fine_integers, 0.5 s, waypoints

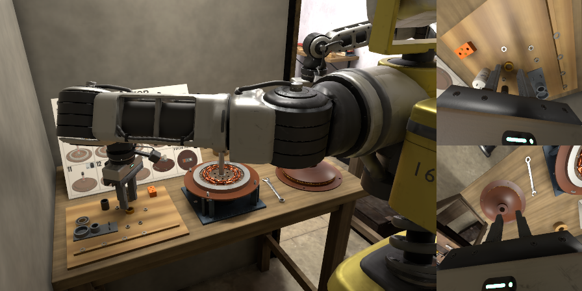R 401 -150 208, 1 0 -100, 38 93 0, 28. L 493 369 48, 0 0 -100, -70 71 0, 35. Base. Camera -254 493 542, 80 -42 -42, -47 -88 -1
40135,-14951,20771,6065,30752,11,2764,49347,36911,4825,-11926,29063,15,3466,0,0,0

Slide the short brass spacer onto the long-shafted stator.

40184,-14953,20829,6063,30750,15,2765,49473,36989,2672,-11933,29064,15,3466,7,1,1
